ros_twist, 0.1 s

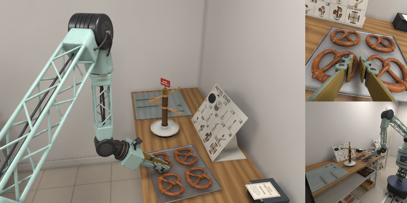R 563 -498 35, 11 -79 -60, -99 -15 1, 19. Base. Camera -290 -339 862, 88 -11 -47, -13 -99 -2

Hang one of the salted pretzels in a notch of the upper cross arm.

twist: {linear: {x: 0.004, y: 0.003, z: 0.105}, angular: {x: 0.02, y: -0.01, z: -0.04}}
gripper: {position: 0.000}
cmd_vel: {linear: {x: 0.000, y: 0.000}, angular: {z: 0.00}}
